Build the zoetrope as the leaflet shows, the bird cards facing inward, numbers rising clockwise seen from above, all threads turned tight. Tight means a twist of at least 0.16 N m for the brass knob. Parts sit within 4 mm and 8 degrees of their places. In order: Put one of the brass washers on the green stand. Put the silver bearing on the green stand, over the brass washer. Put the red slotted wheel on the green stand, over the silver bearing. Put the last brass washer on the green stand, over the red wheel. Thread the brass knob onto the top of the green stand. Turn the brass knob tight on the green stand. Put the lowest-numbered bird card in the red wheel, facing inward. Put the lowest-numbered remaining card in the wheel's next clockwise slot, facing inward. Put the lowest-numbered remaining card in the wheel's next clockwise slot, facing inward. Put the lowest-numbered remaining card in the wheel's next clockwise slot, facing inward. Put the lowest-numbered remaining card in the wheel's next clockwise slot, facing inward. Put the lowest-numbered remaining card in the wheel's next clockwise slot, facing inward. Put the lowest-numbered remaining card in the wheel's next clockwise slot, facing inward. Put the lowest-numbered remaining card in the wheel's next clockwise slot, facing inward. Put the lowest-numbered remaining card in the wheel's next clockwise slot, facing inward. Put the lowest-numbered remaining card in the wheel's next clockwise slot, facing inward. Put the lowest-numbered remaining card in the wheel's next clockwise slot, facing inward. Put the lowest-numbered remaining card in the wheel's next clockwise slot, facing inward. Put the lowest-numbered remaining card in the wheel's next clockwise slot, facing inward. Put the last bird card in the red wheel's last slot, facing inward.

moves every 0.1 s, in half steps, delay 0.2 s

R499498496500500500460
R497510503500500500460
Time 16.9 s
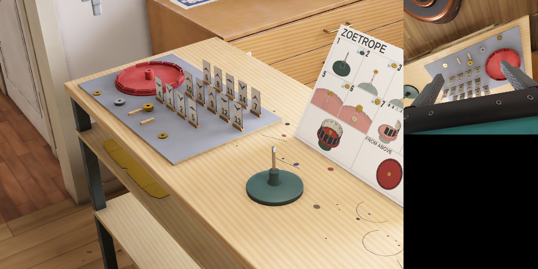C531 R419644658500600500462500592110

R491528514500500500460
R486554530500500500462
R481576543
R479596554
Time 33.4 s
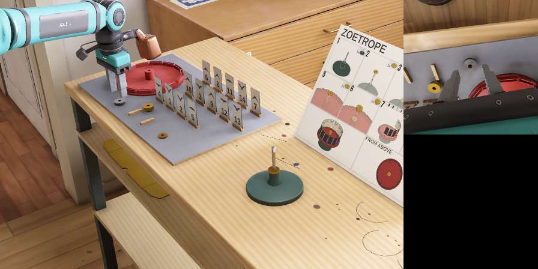C531 R424715676500600500439500579044

hold
R500500498
R500514498
R500530498
R500538498
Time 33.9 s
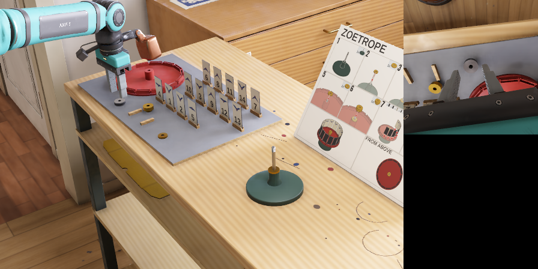C531 R424716675500600500439500579044

R500534498
R500520498
hold
hold
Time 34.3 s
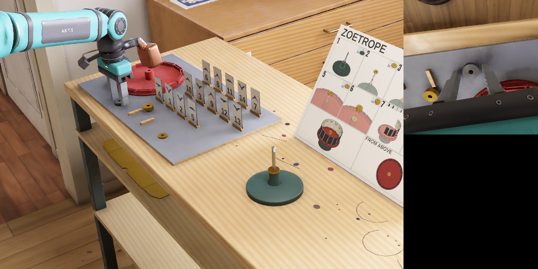C531 R424722675500600500439500579044

hold
R497498497500500500460
R497498497500500500460
R498496498500500500460
R500496498
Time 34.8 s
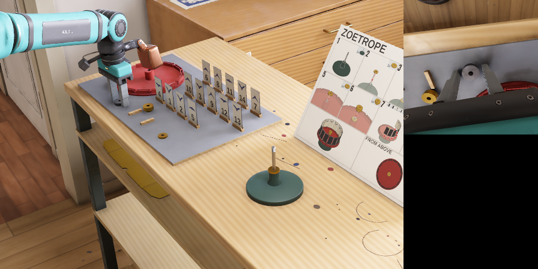C531 R424723675500600500439500579041

R500492498
R500474498
R503452495
R516430478
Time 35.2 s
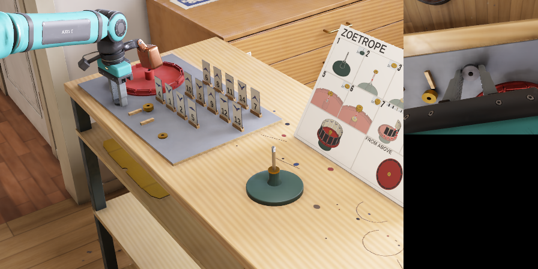C531 R424723675500600500439500579031

R533420456
R559432427
R579450404
R590470391
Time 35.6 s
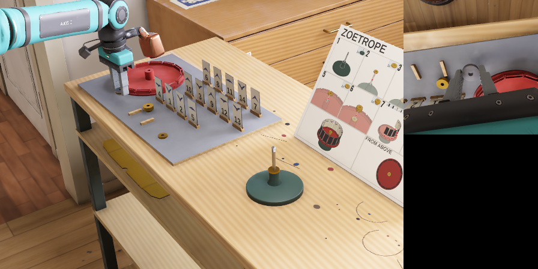C531 R428711671500600500439500579031

R593478387
R593480385
R595480384
R595480384
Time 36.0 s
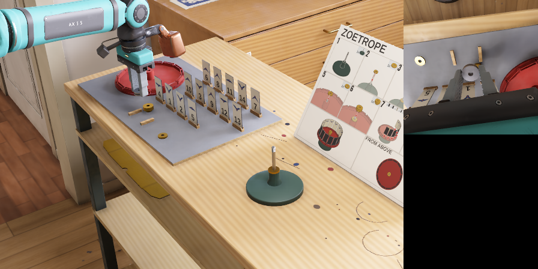C531 R444705653499600501439499579031

R595482384
R595482384
R595482384
R595480386
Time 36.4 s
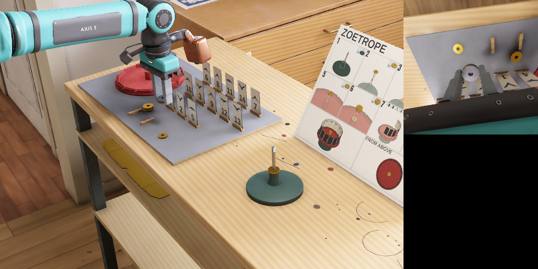C531 R461702632499600501439499579031

R593482387
R595480386
R595482384
R595482386
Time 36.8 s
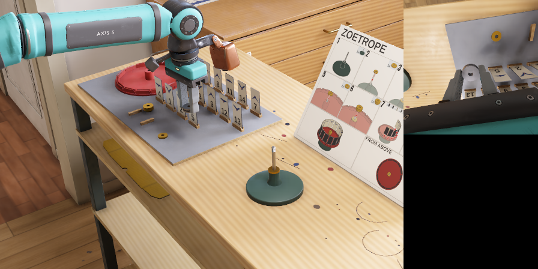C531 R479699612500600501439499579031

R593482387
R595480386
R595482386
R595482386
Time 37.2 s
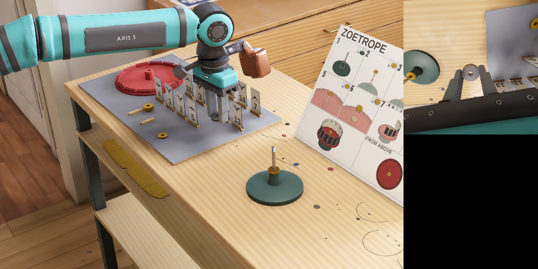C531 R496696592500600501439499579031

R592484389
R585486397
R574492409
R555504434
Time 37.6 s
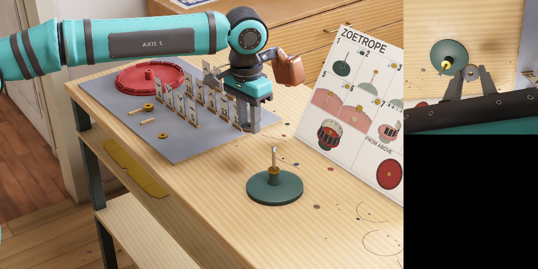C531 R513693572500600501439499579031

R535514457
R516512480
hold
hold
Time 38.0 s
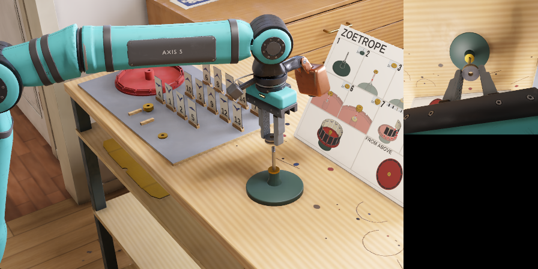C531 R523694561500600500439500579031

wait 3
R497496503
R497496505
hold
hold
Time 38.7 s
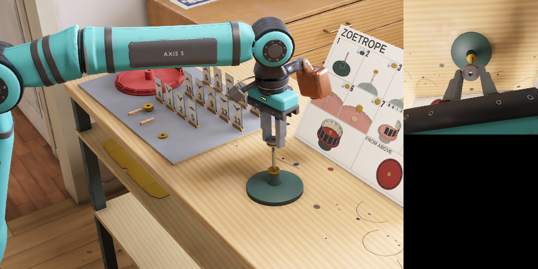C531 R523695561500600500439500579031

hold
R496498501
R496502501
R494504499
R496508499
R496510501
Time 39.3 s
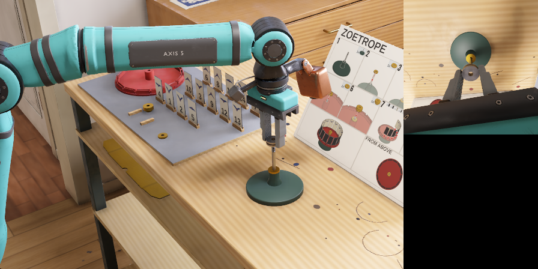C531 R523695561500600500439500579031

R498510500
R498510502
R498510500
R496512501
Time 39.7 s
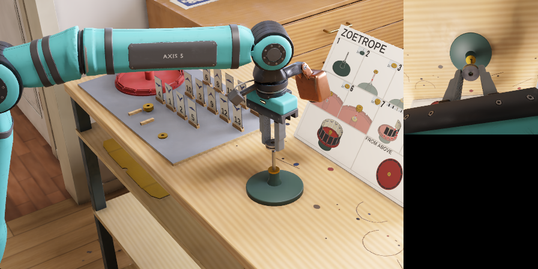C531 R523697561500600500439500579031

R496512501
R496510501
R498510500
R498512500
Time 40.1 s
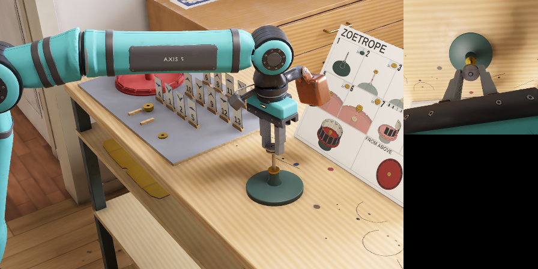C531 R523700561500600500439500579031

R498518500
R498496500
hold
hold
